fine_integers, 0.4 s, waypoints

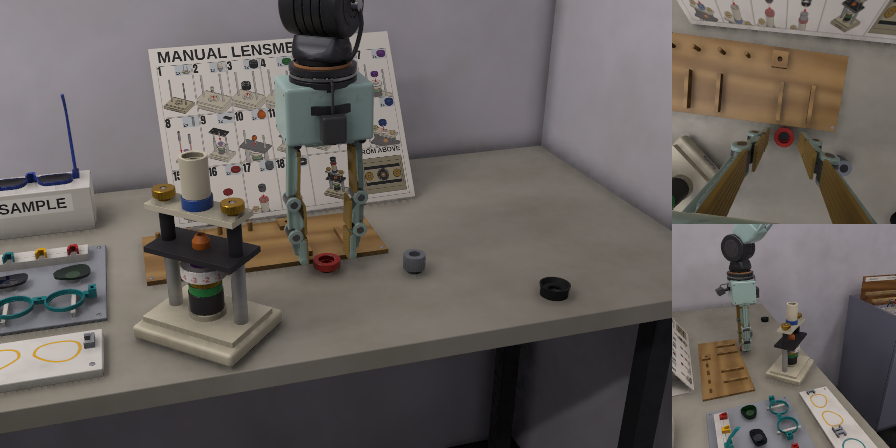R 866 330 43, 0 0 -100, 89 -46 0, 57. Base. Camera 194 -435 547, 61 67 -42, 74 -67 -1
86637,33008,4342,26875,16268,-37,5742,0,0,0

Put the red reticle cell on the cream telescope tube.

86634,32961,3470,26874,16266,-11,5742,-5,14,2
